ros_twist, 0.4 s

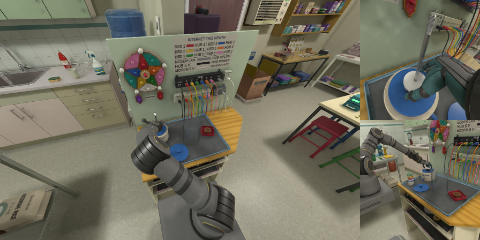R 626 102 133, 46 27 -85, 50 -86 0, 45, tips 13 0 104, 12 77 105, 6 37 55. Base. Head -18 44. Camera 18 134 765, 68 -22 -69, -31 -95 0

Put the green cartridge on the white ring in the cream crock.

twist: {linear: {x: -0.020, y: -0.010, z: 0.034}, angular: {x: 0.00, y: 0.00, z: 0.00}}
gripper: {position: 0.047}
thumb: {thumb_x: 0.000, thumb_y: 0.000, thumb_z: 0.000}
index: {index_x: 0.000, index_y: 0.004, index_z: 0.000}
middle: {middle_x: 0.000, middle_y: 0.001, middle_z: 0.010}
cmd_vel: {linear: {x: 0.000, y: 0.000}, angular: {z: 0.000}}
head: {pan: 0.00, tilt: 0.00}
